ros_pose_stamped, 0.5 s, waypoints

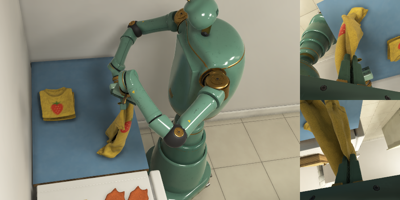R 391 26 190, -10 84 -53, -99 -9 3, 3. L 422 166 359, -2 -23 -97, 82 -55 11, 3. Base. Camera 676 1267 1620, -22 -65 -73, -97 21 10
right_pose: {position: {x: 0.3906, y: 0.0264, z: 0.1901}, orientation: {x: -0.643, y: 0.595, z: 0.366, w: 0.314}}
right_gripper: {position: 0.0029}
left_pose: {position: {x: 0.4221, y: 0.1661, z: 0.3589}, orientation: {x: 0.879, y: 0.462, z: -0.063, w: 0.095}}
left_gripper: {position: 0.0027}
base: {forward: 0.0000, left: 0.0000, turn_left: 0.000}

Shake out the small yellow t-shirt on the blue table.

right_pose: {position: {x: 0.4050, y: -0.0065, z: 0.2522}, orientation: {x: -0.672, y: 0.646, z: 0.274, w: 0.235}}
right_gripper: {position: 0.0054}
left_pose: {position: {x: 0.4274, y: 0.1894, z: 0.3598}, orientation: {x: 0.820, y: 0.558, z: -0.075, w: 0.099}}
left_gripper: {position: 0.0000}
base: {forward: 0.0002, left: -0.0002, turn_left: 0.000}
